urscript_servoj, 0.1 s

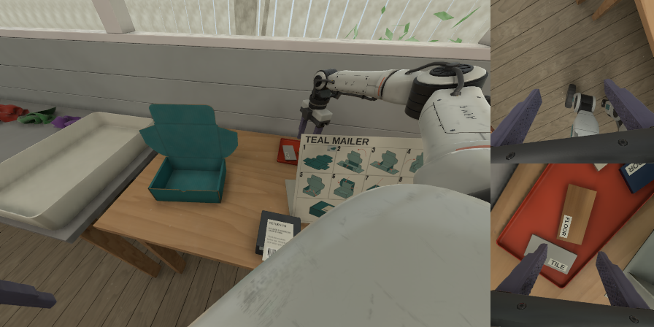R joints 105 70 -122 60 -76 77 -84, 454 -609 900, 0 0 -100, -95 33 0, 78. L joints 112 67 -109 128 -82 86 -99, 350 270 971, 0 0 -100, 37 -93 0, 100. Torso joints 376. Base. Head -36 45. Camera 136 -48 1348, 57 -41 -71, -59 -81 0
servoj([1.8313, 1.2176, -2.1349, 1.0506, -1.3278, 1.3421, -1.4599]) # right
rq_move(100) # right
servoj([1.9619, 1.1663, -1.9017, 2.2378, -1.4342, 1.4996, -1.7211]) # left
rq_move(56) # left
set_torso([0.376])
set_base([0.000, 0.000, 0.0000])
set_head([-0.6263, 0.7846])

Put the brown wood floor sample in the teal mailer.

servoj([1.7409, 1.2102, -2.1242, 0.9057, -1.2711, 1.3033, -1.5142]) # right
servoj([1.9612, 1.1660, -1.9023, 2.2364, -1.4344, 1.4995, -1.7225]) # left
set_base([0.000, 0.000, -0.0001])
